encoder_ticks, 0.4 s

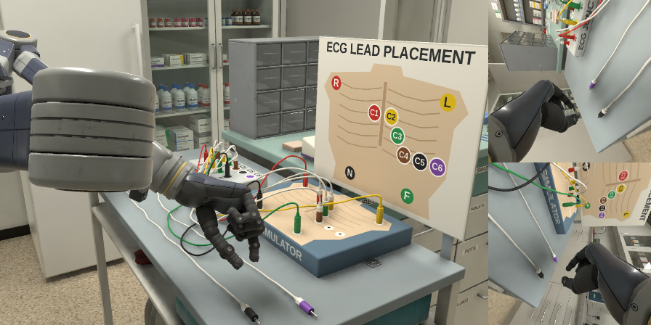R joints 67 99 -107 134 31 -92 58, 399 -344 90, 6 -68 -73, 100 5 4, 4, tips 15 33 125, 15 61 125, 7 44 75, -10 40 66, -21 40 59. L joints 61 99 -105 134 34 -96 59, 401 322 95, 7 69 -72, -100 7 -3, 5, tips 15 -32 124, 16 -61 125, 6 -44 74, -10 -40 66, -22 -39 59. Torso joints 527. Base. Camera 108 -844 422, 48 82 -31, 86 -51 -1
2810,3169,836,3575,2405,996,2704,4,15,33,125,15,61,125,7,44,75,-10,40,66,-21,40,59,2746,3179,849,3575,2440,959,2722,5,15,-32,124,16,-61,125,6,-44,74,-10,-40,66,-22,-39,59,527,0,0,2048

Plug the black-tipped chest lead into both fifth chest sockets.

2660,3062,593,3527,2205,834,2822,5,15,33,125,15,61,125,7,44,75,-10,40,66,-21,40,59,2599,3064,596,3523,2242,805,2848,5,15,-32,125,16,-61,125,6,-44,73,-10,-40,65,-21,-39,60,528,0,0,2048
